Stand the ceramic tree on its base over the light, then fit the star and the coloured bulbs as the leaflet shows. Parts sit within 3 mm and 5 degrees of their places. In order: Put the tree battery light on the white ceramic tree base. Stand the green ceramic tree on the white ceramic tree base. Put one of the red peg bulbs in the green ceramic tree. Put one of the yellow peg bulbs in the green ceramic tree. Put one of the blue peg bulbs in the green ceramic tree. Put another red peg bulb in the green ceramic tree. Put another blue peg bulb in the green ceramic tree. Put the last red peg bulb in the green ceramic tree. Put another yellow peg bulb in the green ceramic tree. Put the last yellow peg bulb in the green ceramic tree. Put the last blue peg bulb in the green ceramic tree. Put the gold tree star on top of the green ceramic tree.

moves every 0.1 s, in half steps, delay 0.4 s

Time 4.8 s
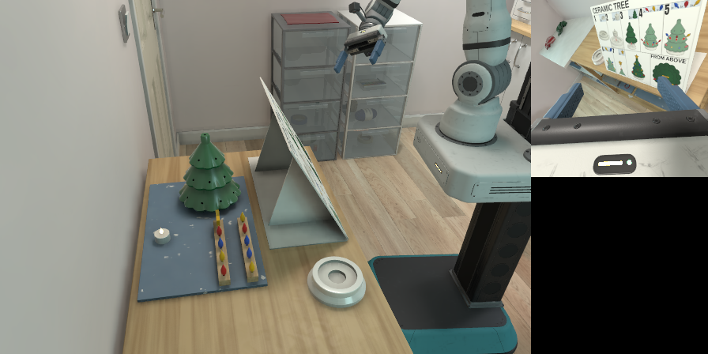C534 R562602540459546421432542560110e626505538

hold
R500494500
R500480500e500482500
R500464500e499464502
R500454500e501456498
R500452500e504458495
R501454498e503458497
R500458500e500458500
R500468500e494460507
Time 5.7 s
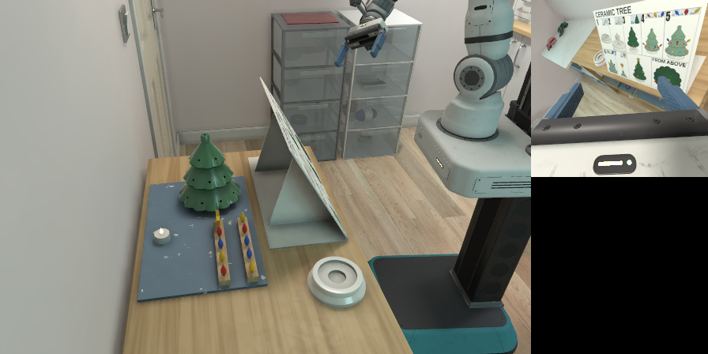C534 R562595540459546421432542560110e626499538

R500482500e493472509
hold
R500500500
hold
hold
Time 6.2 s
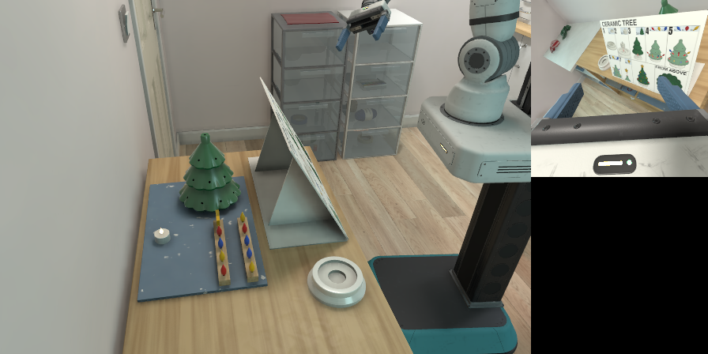C534 R562585540459546421432542560110e626488538

hold
B505500505
B515500516
B525501532
B532501543
B534501549
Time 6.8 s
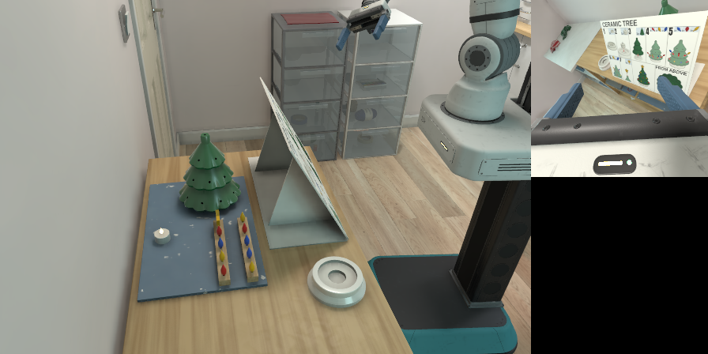C534 R562585540459546421432542560110e625488538

B530501547
R501500498 B521502539
hold
R506498502
R507496505
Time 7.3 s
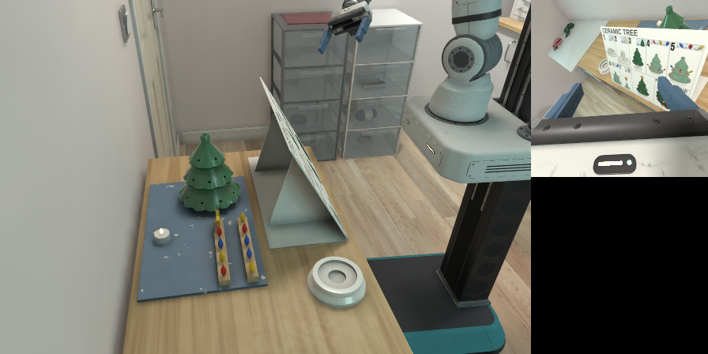C534 R546585530466546418427542554110e607488534

hold
hold
hold
hold
R501500498
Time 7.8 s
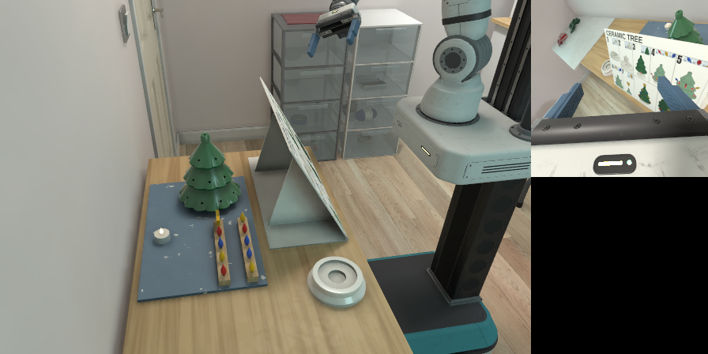C534 R542585526470546416424542550110e604488533

hold
hold
R494498499502496501500 B500500500
R484498497505492502500
R469500495510488507500
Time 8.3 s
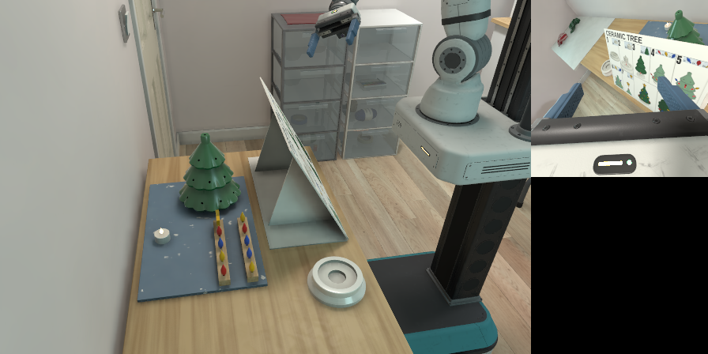C534 R542585526470546416424542550110e605488533

R456498491515482511460
R445500487519476513460
R440500482520474513460
R436502481520474513460
R436502476522474514460
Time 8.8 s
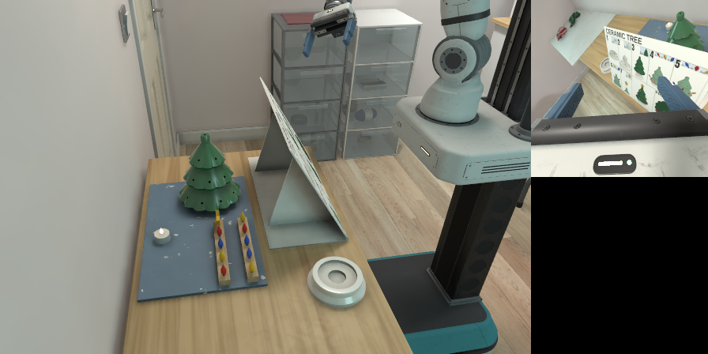C534 R537585525475550417419537546110e601489532

R435504474521474516500
R436506472521474518500
R438506468521474516500
R438508466521474516500
R437510464521474518500
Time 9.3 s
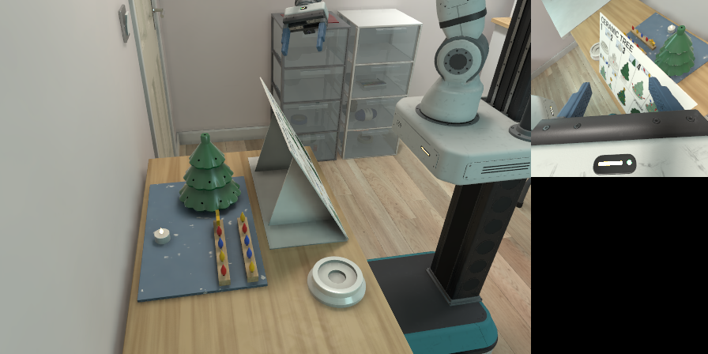C534 R520585519488564424406518529075e591492530

R437512464519474517500
R438512462521474518500
R440514458520474520500
R441516456520476520500
R441518456520476520500
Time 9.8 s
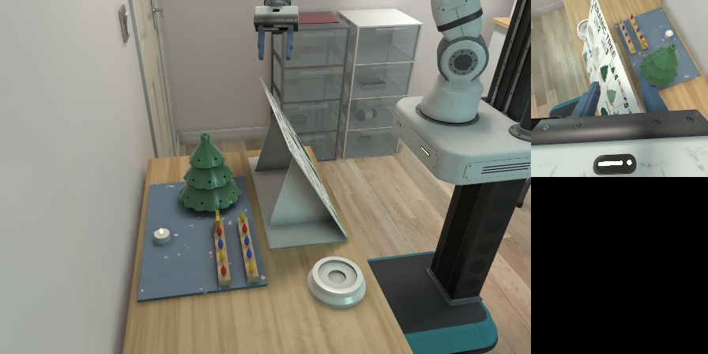C534 R504588511495575434400501508057e583495527

R441520455520474520500
R442522453520474520500
R442522453520476520500
R444524453520476520500
R447528452519474521500
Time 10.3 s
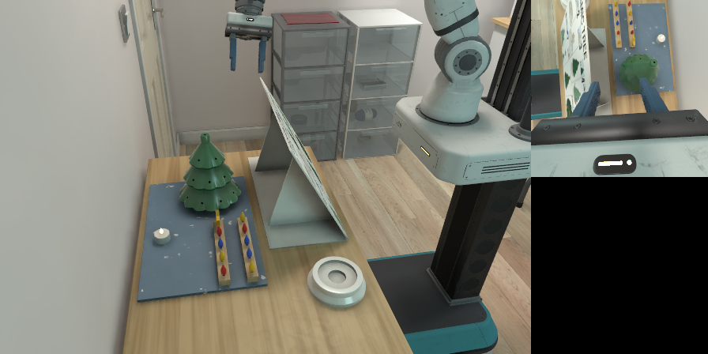C534 R487592500496586449403485482057e572500520

R447530451519474521500
R450530450518474519500
R450532450518474519500
R452536450519474521500
R455538449519474521500
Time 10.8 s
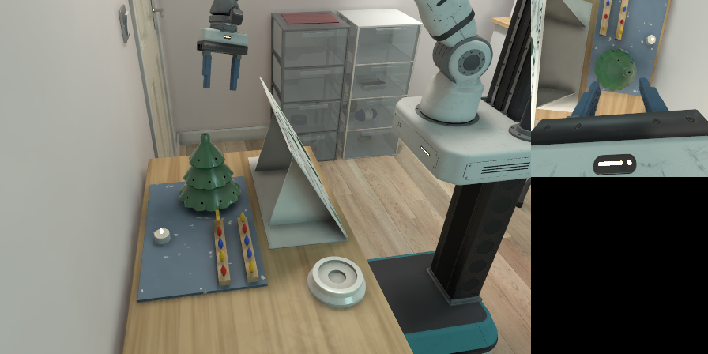C534 R471599487490593464415474455057e562506511

R456540450518474519500
R456542450518474519500
R461544450517474521500
R464546452517472521500
R466550452518472519500
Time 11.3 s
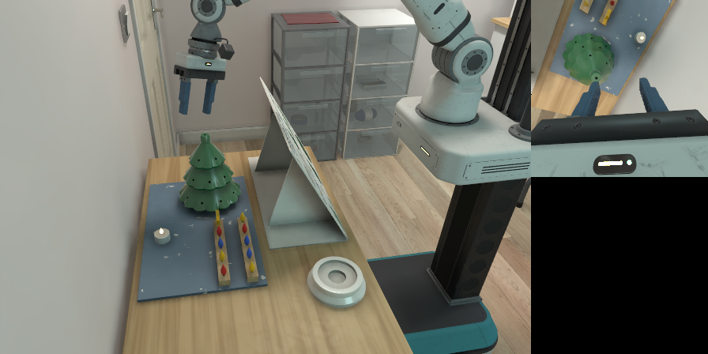C534 R456609472479596479437470428057e552518499

R467554451518472519500
R471556452518472519500
R474558454517472516500
R478562455517472516500
R482570457517470516500
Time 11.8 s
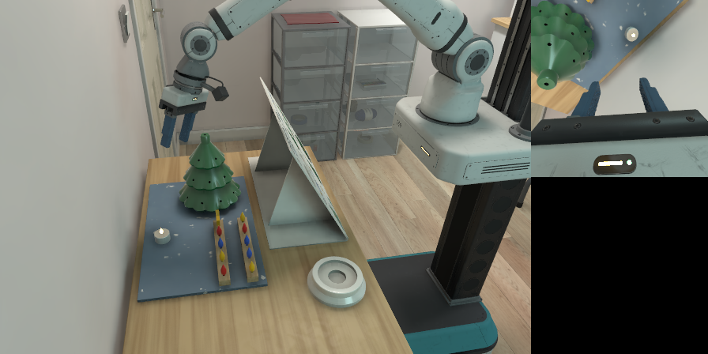C534 R445622458467594488464476410057e545529489

R486574457515468515500
R491578461516470514500
R495578467515472511500
R499572473511476509500
R501552483508484508500
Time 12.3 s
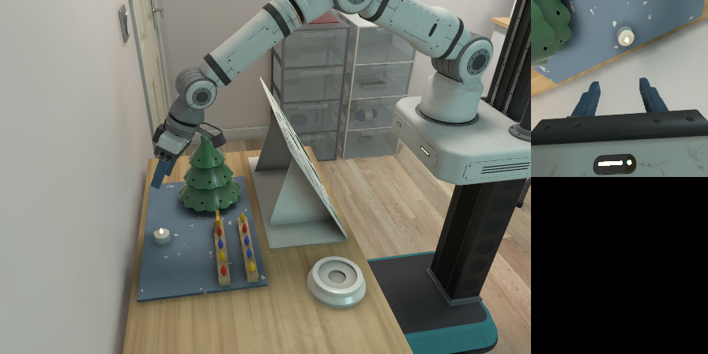C534 R439640446456590492493488401057e540543479

R503534493
R503514499502498501500
hold
R500500500
R500500500
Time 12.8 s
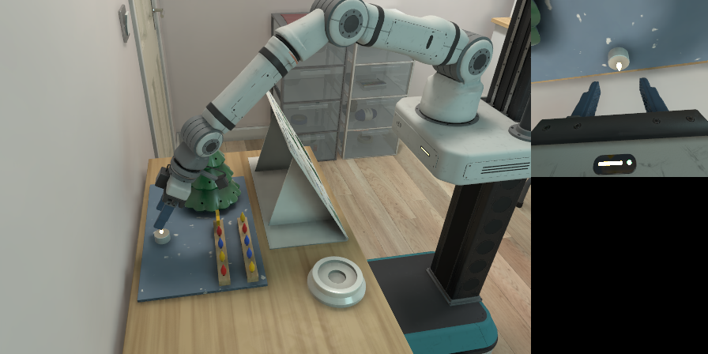C534 R438658438450587492515500401057e537555474

hold
R497502501
R494506499
R489516500
R487524499
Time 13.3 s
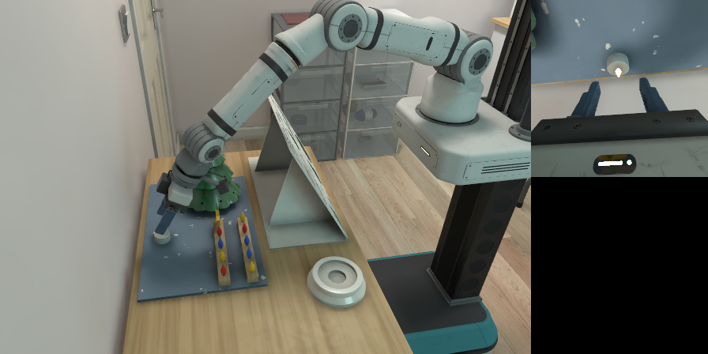C534 R438660438450587492516500401057e537556474

R491532500
R497534501
R500524500499500502500
R501514498
hold
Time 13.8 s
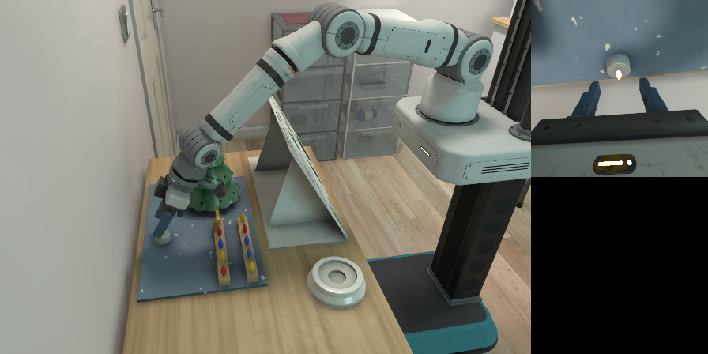C534 R436664438451587492516500401057e536562474

R500502500
hold
R502500501500500500460
R502500501500500500460
R500500500500500500460
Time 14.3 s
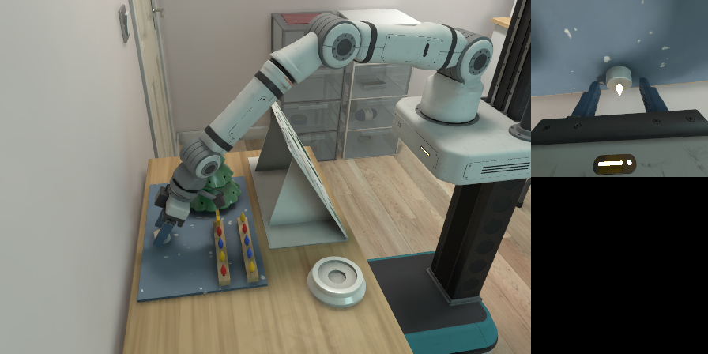C534 R436669438450586492516500401057e535565474

R500500500500500500460
R500500500500500500460
R500498500500500500464
hold
hold
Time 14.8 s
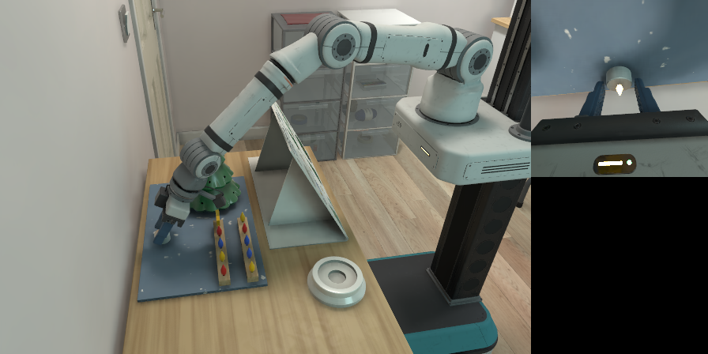C534 R436669438450586492516500401039e535565474

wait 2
R502490501
R503476497
R511460485501498498500
R523448467501494498500
R540448448502488496500
R556454433502486496500
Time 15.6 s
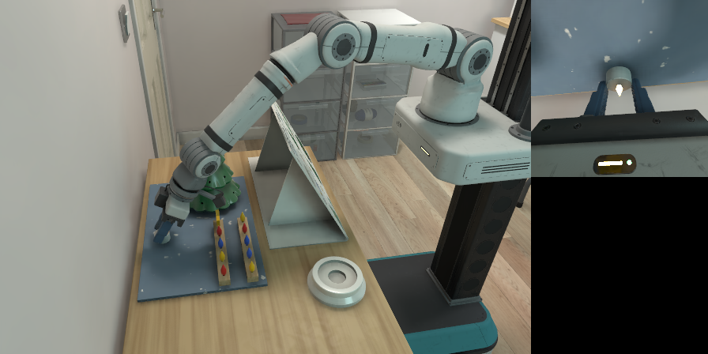C534 R436667438450586492516500401034e535563474

R566462429503484497500
R571470428504482495500
R576476431502482495500
R582482433502482495500
R586486439504480495500
